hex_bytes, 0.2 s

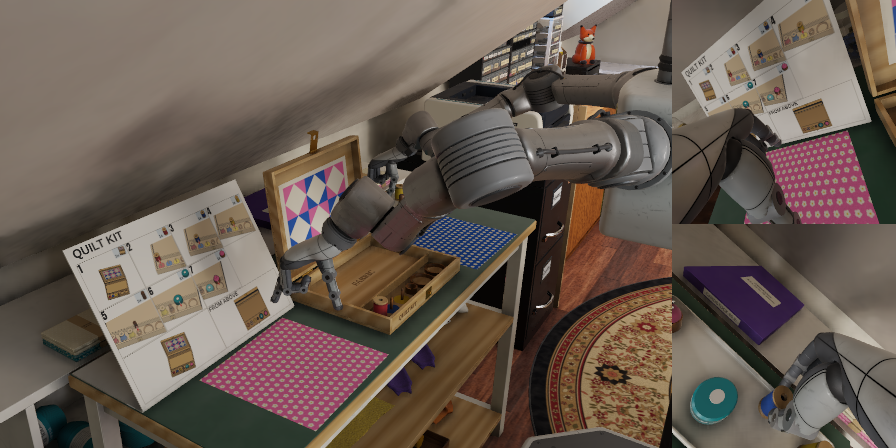R 134 691 1820, 0 100 0, -91 0 41, 14, tips 15 30 134, 17 73 136, 7 47 80, -11 43 71. L -56 619 1072, 0 100 0, 99 0 -16, 73, tips 9 10 133, 17 -111 135, 7 -47 81, -11 -43 72. Base. Camera 738, 0 40 92, 100 0 0

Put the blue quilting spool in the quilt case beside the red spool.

7F97F87EA800800800FFF8028407E980C7C37EA8057FE7E88008017F08008008008008008004C4800800800800800800800800800800800800800800800
